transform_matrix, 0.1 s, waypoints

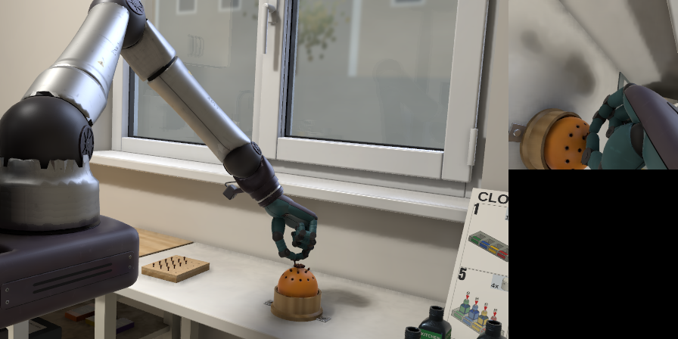R 580 -89 96, -25 -37 -89, 92 -39 -10, 0, tips 18 38 106, 19 52 108, 7 44 64, -10 43 57, -21 41 52. Base. Camera -366 -612 410, 82 56 -12, 56 -82 5
matrix: 0.313 0.916 -0.253 0.580 0.843 -0.390 -0.371 -0.089 -0.438 -0.097 -0.894 0.096; gripper: 0.000; thumb: 0.018 0.038 0.106; index: 0.019 0.052 0.108; middle: 0.007 0.044 0.064; ring: -0.010 0.043 0.057; little: -0.021 0.041 0.052
base: 0.000 0.000 0.000

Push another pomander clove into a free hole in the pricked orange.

matrix: 0.334 0.920 -0.203 0.577 0.875 -0.383 -0.297 -0.093 -0.351 -0.078 -0.933 0.090; thumb: 0.018 0.042 0.104; index: 0.020 0.050 0.106; ring: -0.010 0.042 0.057; little: -0.021 0.041 0.053
base: 0.000 -0.001 -0.001
